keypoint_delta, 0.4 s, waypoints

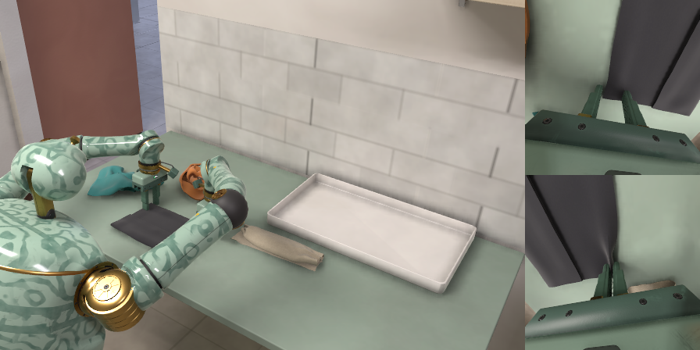R -123 957 1297, -5 100 -6, 56 8 82, 5. L -338 957 1455, -4 100 -5, -56 -7 -83, 36. Base. Camera 972, 1 50 87, 100 -2 0

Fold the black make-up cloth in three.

R498503500506500503501499496 L497503497508502510494500488
